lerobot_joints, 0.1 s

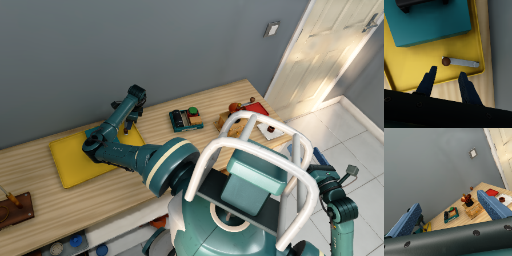R joints 33 31 -17 142 -121 59 31, 398 -46 437, 55 84 -7, 77 -53 -36, 110. L joints -33 56 40 92 -128 98 117, 220 639 83, -16 14 -98, 68 73 0, 43. Torso joints 451. Base. Camera -256 -33 1129, 51 34 -79, 67 -73 12
{"right_j1.pos": 33.1, "right_j2.pos": 31.5, "right_j3.pos": -16.8, "right_j4.pos": 141.9, "right_j5.pos": -120.7, "right_j6.pos": 59.2, "right_j7.pos": 31.5, "right_grip.pos": 100, "left_j1.pos": -33.3, "left_j2.pos": 56.5, "left_j3.pos": 39.9, "left_j4.pos": 91.9, "left_j5.pos": -128.4, "left_j6.pos": 98.2, "left_j7.pos": 117.2, "left_grip.pos": 39, "t1.pos": 450.9, "forward.pos": 0.0, "left.pos": 0.0, "turn_left.pos": 0.0}

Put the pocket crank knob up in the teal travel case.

{"right_j1.pos": 33.0, "right_j2.pos": 31.5, "right_j3.pos": -16.8, "right_j4.pos": 141.9, "right_j5.pos": -120.8, "right_j6.pos": 59.2, "right_j7.pos": 31.5, "right_grip.pos": 100, "left_j1.pos": -34.4, "left_j2.pos": 54.4, "left_j3.pos": 41.0, "left_j4.pos": 90.2, "left_j5.pos": -129.6, "left_j6.pos": 96.8, "left_j7.pos": 117.8, "left_grip.pos": 39, "t1.pos": 450.9, "forward.pos": 0.0, "left.pos": 0.0, "turn_left.pos": 0.0}
